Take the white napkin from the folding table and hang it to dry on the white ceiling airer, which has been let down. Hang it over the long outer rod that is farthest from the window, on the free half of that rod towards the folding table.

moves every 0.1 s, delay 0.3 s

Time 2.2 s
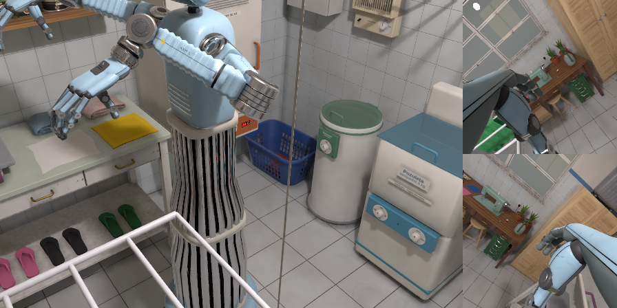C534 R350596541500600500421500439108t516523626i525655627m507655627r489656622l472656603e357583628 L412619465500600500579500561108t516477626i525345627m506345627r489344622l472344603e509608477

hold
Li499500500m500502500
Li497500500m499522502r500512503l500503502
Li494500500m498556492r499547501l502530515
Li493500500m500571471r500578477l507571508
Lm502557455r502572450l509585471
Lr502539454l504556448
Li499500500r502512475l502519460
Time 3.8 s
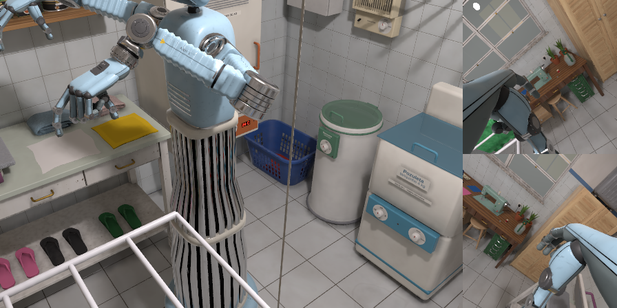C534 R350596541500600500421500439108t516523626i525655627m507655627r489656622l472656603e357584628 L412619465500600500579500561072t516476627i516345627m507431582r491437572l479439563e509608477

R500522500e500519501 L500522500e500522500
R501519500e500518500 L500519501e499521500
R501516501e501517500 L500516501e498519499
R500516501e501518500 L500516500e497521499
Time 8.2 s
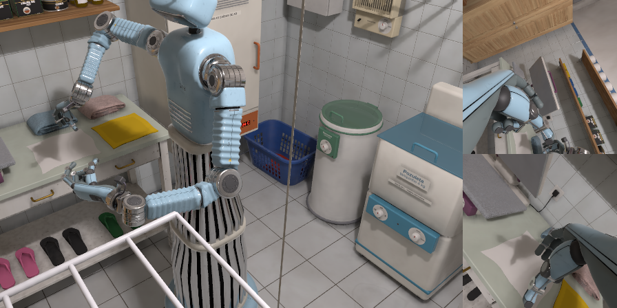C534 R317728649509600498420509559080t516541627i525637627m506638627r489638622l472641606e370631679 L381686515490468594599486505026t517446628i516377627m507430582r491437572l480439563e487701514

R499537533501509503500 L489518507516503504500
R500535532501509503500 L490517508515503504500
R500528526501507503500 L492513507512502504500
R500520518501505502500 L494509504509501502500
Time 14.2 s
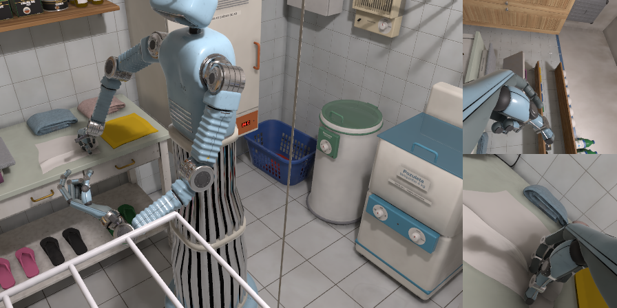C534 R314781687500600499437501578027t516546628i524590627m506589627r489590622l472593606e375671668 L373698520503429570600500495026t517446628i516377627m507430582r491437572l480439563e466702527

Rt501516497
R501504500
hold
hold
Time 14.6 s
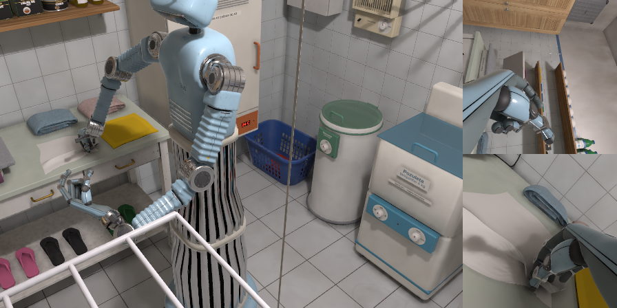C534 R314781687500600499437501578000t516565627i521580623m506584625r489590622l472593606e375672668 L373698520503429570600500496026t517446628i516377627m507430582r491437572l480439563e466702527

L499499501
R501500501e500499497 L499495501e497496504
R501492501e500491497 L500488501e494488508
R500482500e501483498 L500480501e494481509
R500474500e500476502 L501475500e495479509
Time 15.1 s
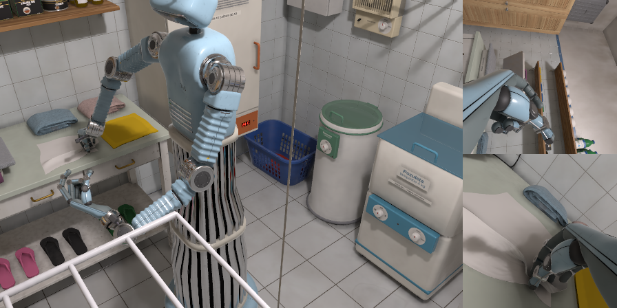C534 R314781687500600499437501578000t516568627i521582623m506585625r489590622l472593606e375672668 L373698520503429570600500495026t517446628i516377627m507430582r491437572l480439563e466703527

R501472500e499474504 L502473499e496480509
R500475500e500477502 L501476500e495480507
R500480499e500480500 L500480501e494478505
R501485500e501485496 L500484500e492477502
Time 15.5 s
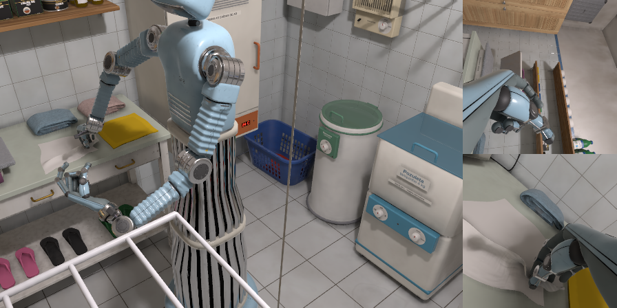C534 R314774687500600500437500578000t516569627i521583624m506585625r489590622l472593606e375664668 L373690521503429571600500495026t517446628i516377627m507430582r491437572l480439563e464696531

R501491500e502492496 L500491499e492483501
Le495493501
L500500500
R500500500
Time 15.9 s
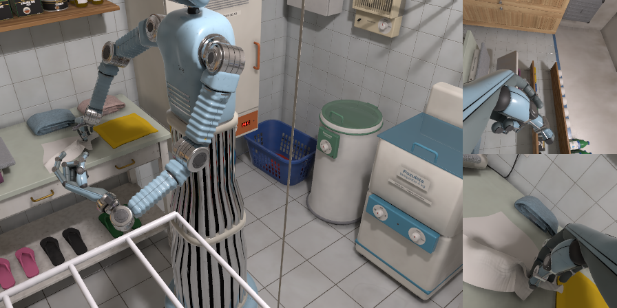C534 R314765687500600500437500578000t516569627i521583624m506585625r489590622l472593606e376655668 L373681521503429571600500496026t517446628i516377627m507430582r491437572l480439563e461686533

hold
R500499499
hold
hold
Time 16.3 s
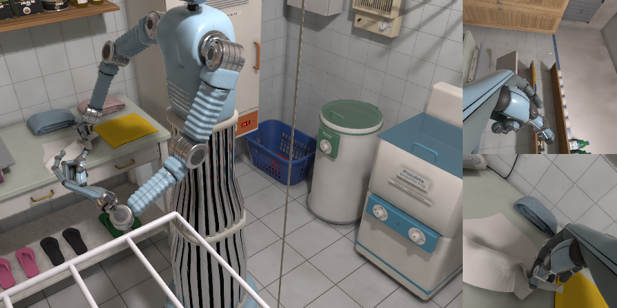C534 R314764687500600500437500578000t516569627i521583624m506585625r489590622l472593606e376655668 L373680521503429571600500496026t517446628i516377627m507430582r491437572l480439563e460684534

hold
hold
R499486496500499500500
R497472491500497500500
R494460487500496500500
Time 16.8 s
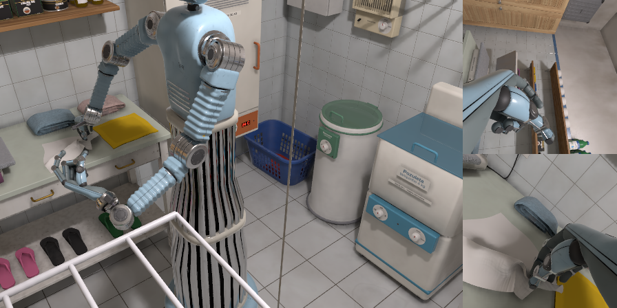C534 R314764687500600500437500578000t516569627i521583624m506585625r489590622l472593606e376655668 L373680521503429571600500496026t517446628i516377627m507430582r491437572l480439563e460684534

R494453484500496500500
R493449483500495500500
R493448483500495499500
R493448482500495499500
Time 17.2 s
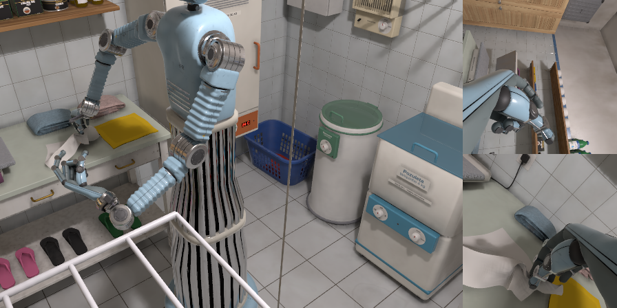C534 R312751683500600500434500575000t516569627i521583624m506585625r489590622l472593606e373645673 L373680521503429571600500495026t517446628i516377627m507430582r491437572l480439563e460684533

R493449482500495500500
R493449483499495500500
R492448482499495499500
R494448481500495499500
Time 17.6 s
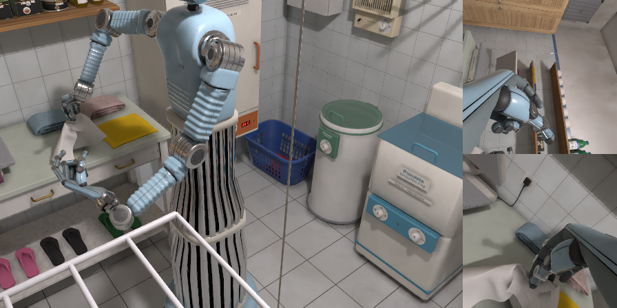C534 R310731676500600501429499571000t516569627i521584625m506585625r489590622l472593606e372626679 L373680521503429571600500495026t517446628i516377627m507430582r491437572l480439563e460684533

R495449480500495500500
R497450478500495500500
R498450477500495500500
R500452475500495500500
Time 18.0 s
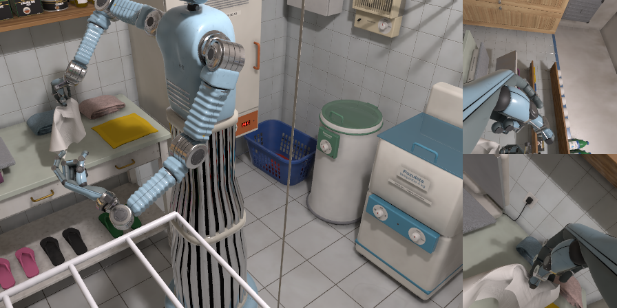C534 R307706667500600500424500565000t516569627i521584625m506585625r489590622l472593606e374611682 L373680521503429570600500495026t517446628i516377627m507430582r491437572l480439563e460684533

R502453473499495499500
R504454471499493499500
R506456469500491500500i500493497
R508458469500487500500
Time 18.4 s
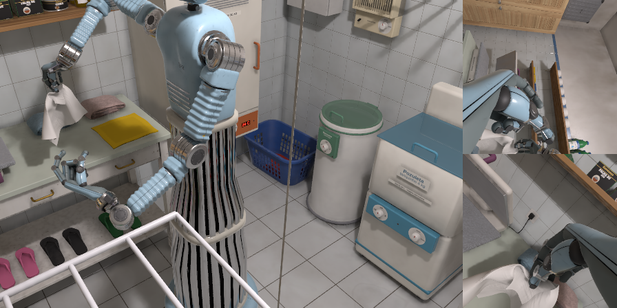C534 R307685657500600500419499559000t516569627i521584625m506585625r489590622l472593606e377599684 L373680521503429570600500495026t517446628i516377627m507430582r491437572l480439563e460684534

R509461468500484500500
R511463467500482500500
R513465466500482499500
R514466464500482499500
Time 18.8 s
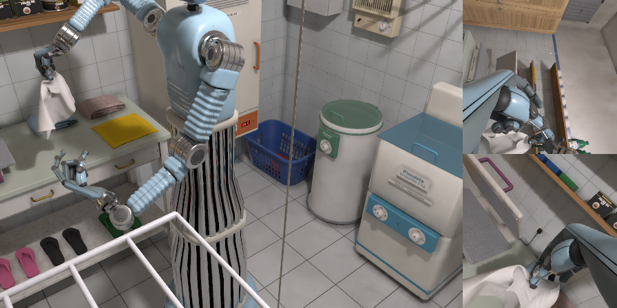C534 R310666644500600500411500545000t516569627i520583625m505586625r489590622l472593606e381591685 L373680521503429570600500495026t517446628i516377627m507430582r491437572l480439563e460684534

R515467462499482500500
R517469461499481500500
R519470461500481500500
R520471459500482500500
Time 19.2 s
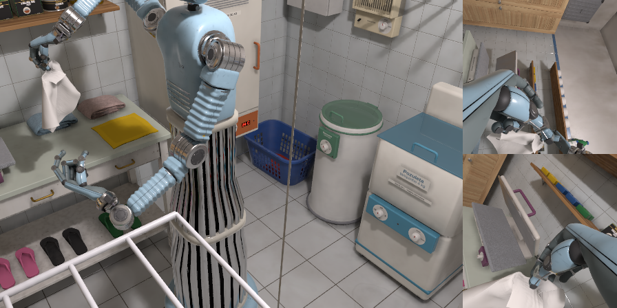C534 R316651628500600501402500519000t516569627i520583625m505586625r489590622l472593606e386585686 L373680521503429571600500495026t517446628i516377627m507430582r491437572l480439563e460684534

R520471458499482499500
R521472458499482499500
R521472459499482500500
R520472459500482500500
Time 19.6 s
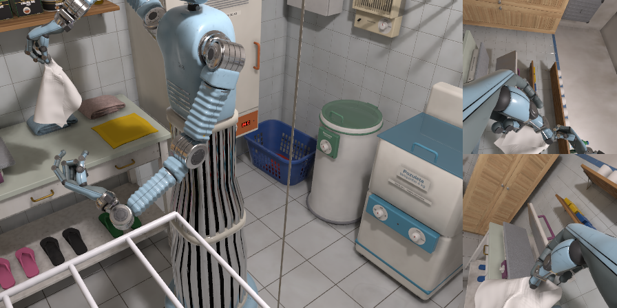C534 R324638611500600501400500491000t516569627i520584625m505586626r489590622l472593606e387584686 L373680521503429571600500495026t517446628i516377627m507430582r491437572l480439563e460684534

R520472458500482499500
R520472458499482499500e478505482
R520472458499482499500e478502478
R521471459500482500500
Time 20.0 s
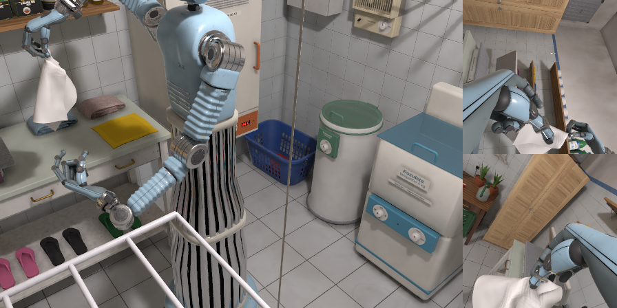C534 R332627596499600501405500468000t516569627i520584625m505586626r489590622l472593606e381586683 L373680521503429571600500496026t517446628i516377627m507430582r491437572l480439563e460684534

R521471459500482500500
R520472459499482500500
R520472458499482500500
R521472459499482500500
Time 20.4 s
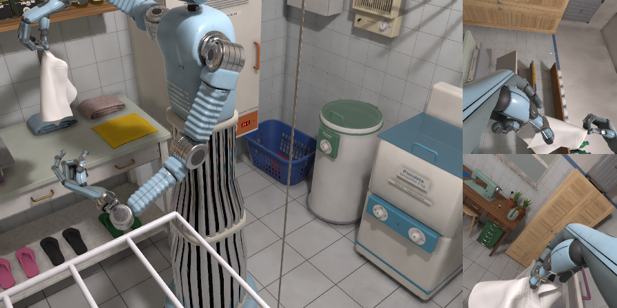C534 R343613575500600501420501440000t515569627i520584625m505586626r489590622l472593606e370588672 L373680521503429571600500496026t517446628i516377627m507430582r491437572l480439563e460685534

R521472459500482500500
R521472459500482500500
R520474461499483500500
R517479468499486500500
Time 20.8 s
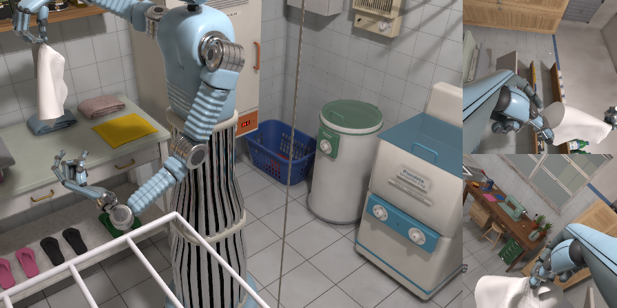C534 R351602559500600501436501423000t515569627i520584625m505586626r489590622l472593606e361588656 L373680521503429570600500496026t517446628i516377627m507430582r491437572l480439563e460685534

R512484478499490500500
R506491489
R502497498499499500500
hold
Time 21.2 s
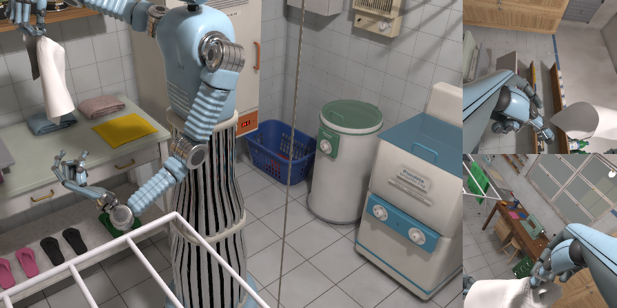C534 R360590541500600501460501409000t515569627i520583625m505586626r489590622l472593606e357585638 L373680520503429570600500496026t517446628i516377627m507430582r491437572l480439563e460685534

R500500501
hold
hold
hold
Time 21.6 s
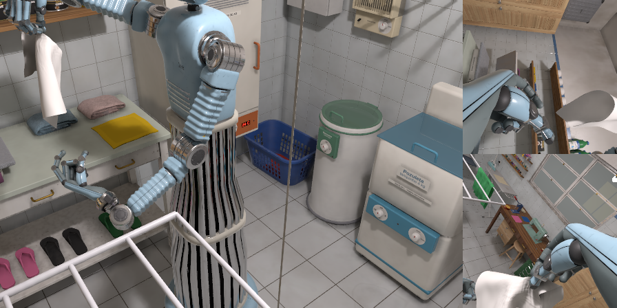C534 R361589540500600501462501408000t515569627i520583625m505586626r489590622l472593606e357584635 L373680521503429571600500495026t517446628i516377627m507430582r491437572l480439563e460685534

hold
hold
hold
hold
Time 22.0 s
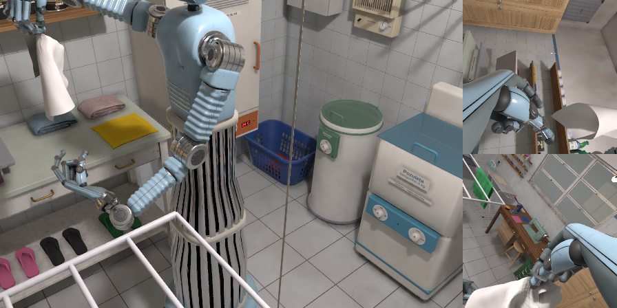C534 R361589540500600500462500408000t515569627i520583625m505586626r489590622l472593606e357584635 L373680521503429571600500495026t517446628i516377627m507430582r491437572l480439563e460685534

hold
hold
hold
hold
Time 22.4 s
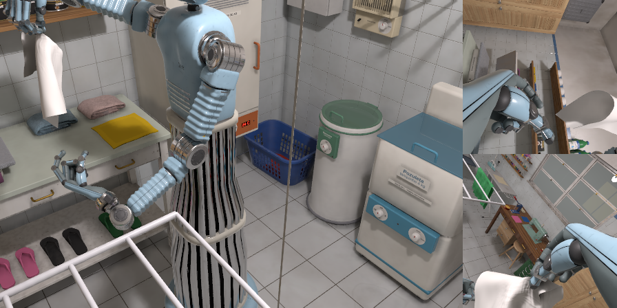C534 R361589540500600500462500408000t515569627i520583625m505586626r489590622l472593606e357584635 L373680521503429571600500495026t517446628i516377627m507430582r491437572l480439563e460685534

hold
hold
hold
hold
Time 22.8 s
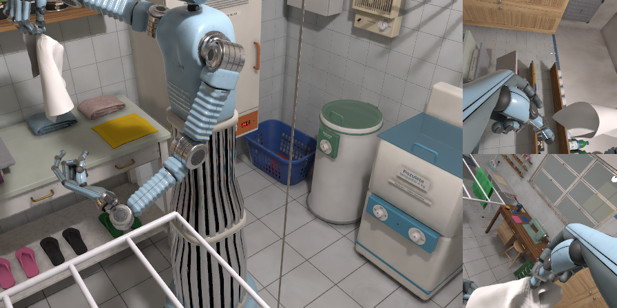C534 R361589540500600500462500408000t515569627i520583625m505586626r489590622l472593606e357584635 L373680521503429571600500495026t517446628i516377627m507430582r491437572l480439563e460685534

hold
hold
hold
hold
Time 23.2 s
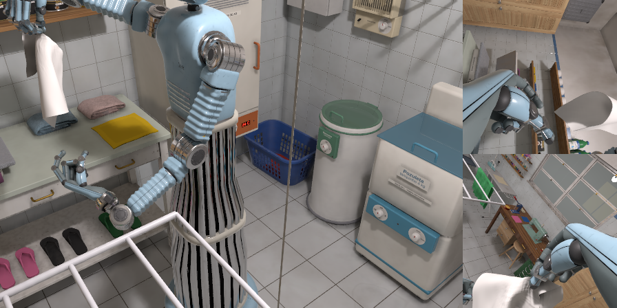C534 R361589540500600500462500408000t515569627i520583625m505586626r489590622l472593606e357584635 L373680521503429571600500495026t517446628i516377627m507430582r491437572l480439563e460685534

hold
hold
hold
hold
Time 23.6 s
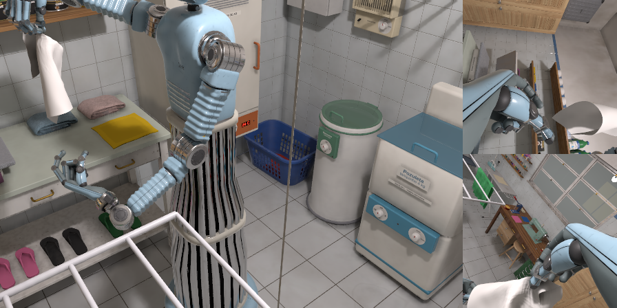C534 R361589540500600500462500408000t515569627i520583625m505586626r489590622l472593606e357584635 L373680521503429571600500495026t517446628i516377627m507430582r491437572l480439563e460685534

hold
hold
hold
hold
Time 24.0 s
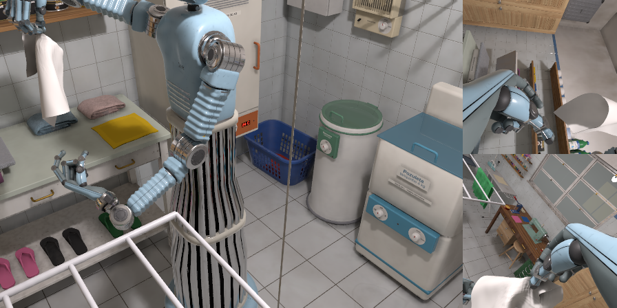C534 R361589540500600500462500408000t515569627i520583625m505586626r489590622l472593606e357584635 L373680521503429571600500495026t517446628i516377627m507430582r491437572l480439563e460685534

hold
hold
hold
hold
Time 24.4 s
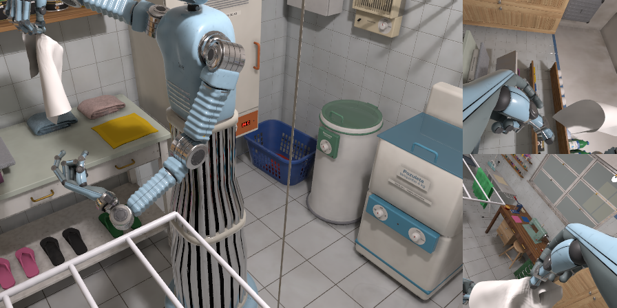C534 R361589540500600500462500408000t515569627i520583625m505586626r489590622l472593606e357584635 L373680521503429571600500495026t517446628i516377627m507430582r491437572l480439563e460685534

hold
hold
hold
hold
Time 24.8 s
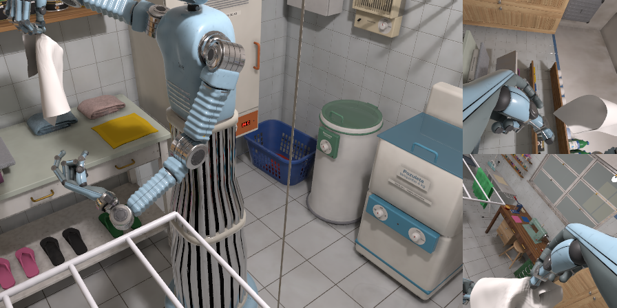C534 R361589540500600500462500408000t515569627i520583625m505586626r489590622l472593606e357584635 L373680521503429571600500495026t517446628i516377627m507430582r491437572l480439563e460685534

hold
hold
hold
hold
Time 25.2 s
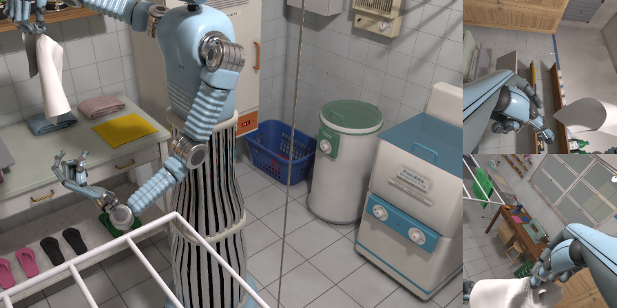C534 R361589540500600500462500408000t515569627i520583625m505586626r489590622l472593606e357584635 L373680521503429571600500495026t517446628i516377627m507430582r491437572l480439563e460685534

hold
hold
hold
hold
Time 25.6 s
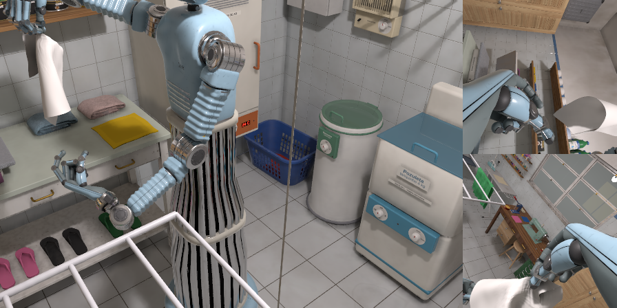C534 R361589540500600500462500408000t515569627i520583625m505586626r489590622l472593606e357584635 L373680521503429571600500495026t517446628i516377627m507430582r491437572l480439563e460685534

hold
hold
hold
hold
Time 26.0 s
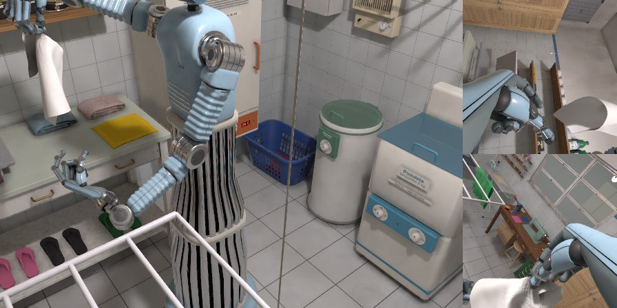C534 R361589540500600500462500408000t515569627i520583625m505586626r489590622l472593606e357584635 L373680521503429571600500495026t517446628i516377627m507430582r491437572l480439563e460685534

hold
hold
hold
hold
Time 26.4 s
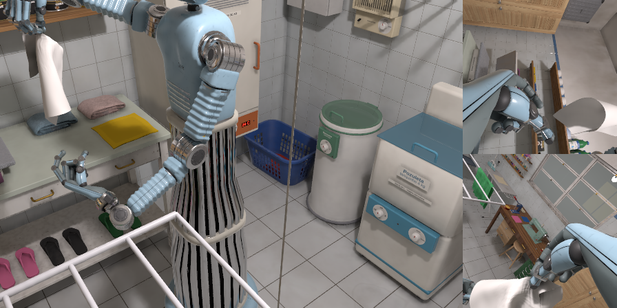C534 R361589540500600500462500408000t515569627i520583625m505586626r489590622l472593606e357584635 L373680521503429571600500495026t517446628i516377627m507430582r491437572l480439563e460685534

hold
hold
hold
hold
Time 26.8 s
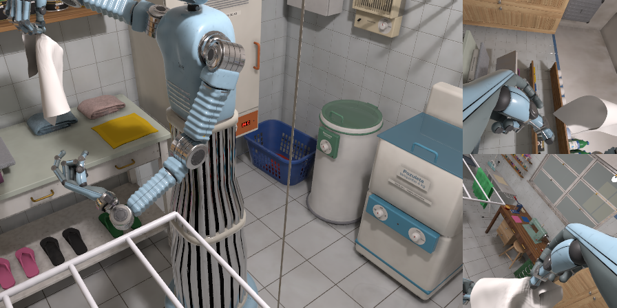C534 R361589540500600500462500408000t515569627i520583625m505586626r489590622l472593606e357584635 L373680521503429571600500495026t517446628i516377627m507430582r491437572l480439563e460685534

hold
hold
hold
hold
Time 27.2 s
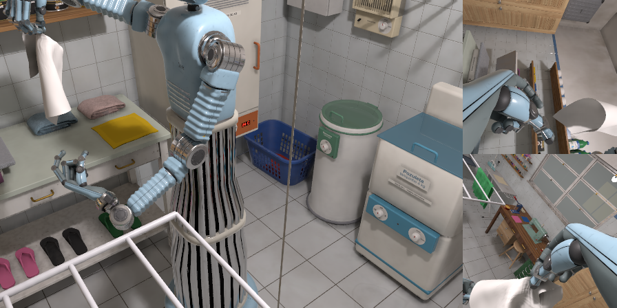C534 R361589540500600500462500408000t515569627i520583625m505586626r489590622l472593606e357584635 L373680521503429571600500495026t517446628i516377627m507430582r491437572l480439563e460685534

hold
hold
hold
hold
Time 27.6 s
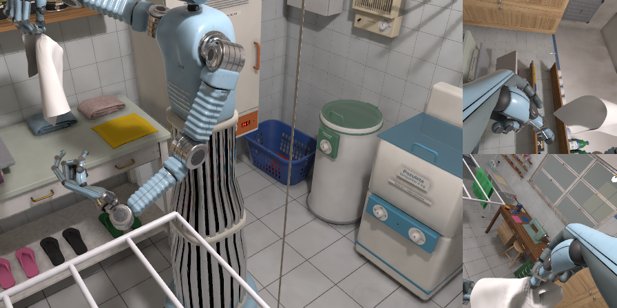C534 R361589540500600500462500408000t515569627i520583625m505586626r489590622l472593606e357584635 L373680521503429571600500495026t517446628i516377627m507430582r491437572l480439563e460685534

hold
hold
hold
hold
